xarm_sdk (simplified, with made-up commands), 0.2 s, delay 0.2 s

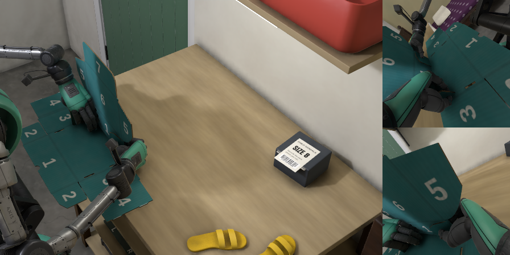R 424 -89 856, 4 94 -35, 100 -5 0, 4, tips 15 26 123, 21 45 124, 4 45 124, -12 48 120, -28 49 109. L 374 110 822, 13 13 -98, -2 99 13, 23, tips 17 -41 123, 20 -53 122, 4 -104 124, -12 -107 122, -28 -104 102. Base. Camera -81 -1133 1978, 43 59 -68, 81 -58 0
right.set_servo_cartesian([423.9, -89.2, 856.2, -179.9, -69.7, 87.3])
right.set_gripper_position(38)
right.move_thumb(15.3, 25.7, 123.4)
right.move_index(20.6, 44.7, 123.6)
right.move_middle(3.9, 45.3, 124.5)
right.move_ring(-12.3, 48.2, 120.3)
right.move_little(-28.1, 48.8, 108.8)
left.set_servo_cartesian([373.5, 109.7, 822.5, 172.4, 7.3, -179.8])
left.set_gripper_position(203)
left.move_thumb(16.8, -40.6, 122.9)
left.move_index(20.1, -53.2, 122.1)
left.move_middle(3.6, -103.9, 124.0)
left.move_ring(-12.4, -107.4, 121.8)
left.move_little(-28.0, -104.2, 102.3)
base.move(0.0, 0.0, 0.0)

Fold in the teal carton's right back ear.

right.set_servo_cartesian([429.9, -98.4, 854.5, -178.3, -69.6, 87.4])
right.set_gripper_position(131)
right.move_thumb(15.5, 20.3, 123.5)
right.move_index(21.7, 50.6, 125.3)
right.move_middle(3.7, 50.9, 126.0)
right.move_ring(-12.2, 52.0, 121.2)
right.move_little(-28.0, 52.0, 108.7)
left.set_servo_cartesian([374.0, 111.6, 811.3, 169.9, 6.5, -180.1])
left.set_gripper_position(70)
left.move_thumb(16.1, -56.2, 116.5)
left.move_index(19.6, -41.3, 115.7)
left.move_middle(6.9, -108.7, 124.8)
left.move_little(-28.3, -104.9, 102.0)
base.move(-0.2, 0.0, 0.0)
